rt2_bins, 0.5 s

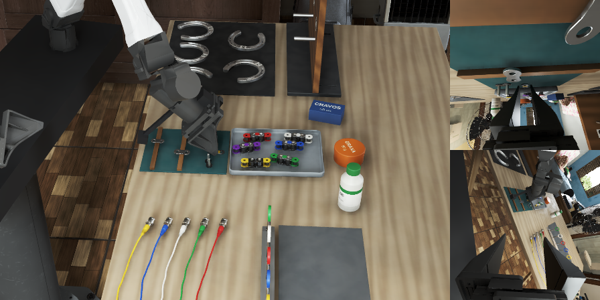R 218 -192 195, 67 53 -52, 72 -33 61, 75. L 502 59 16, 70 17 -69, -25 97 -1, 21. Camera 835 -1192 1004, -19 77 -61, 97 24 0

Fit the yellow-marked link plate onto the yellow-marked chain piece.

0 128 128 128 128 128 128 0 129 128 128 127 126 127 218
